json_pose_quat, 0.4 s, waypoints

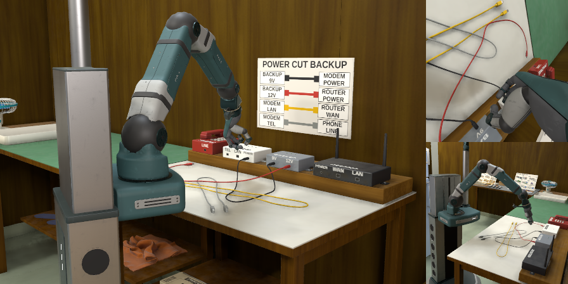R 541 353 130, 61 -27 -74, -24 83 -51, 9, tips 18 30 107, 18 64 108, 6 43 74. Base. Camera -274 -1181 453, 40 90 -17, 91 -41 -1
{"arm": {"position": [0.541, 0.353, 0.130], "rotation": [0.287, -0.201, 0.912, -0.214], "gripper": 0.009, "thumb": [0.018, 0.030, 0.107], "index": [0.018, 0.064, 0.108], "middle": [0.006, 0.043, 0.074]}, "base": [0.000, 0.000, 0.000]}

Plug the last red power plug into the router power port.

{"arm": {"position": [0.474, 0.505, 0.118], "rotation": [0.241, -0.076, 0.960, -0.118]}}
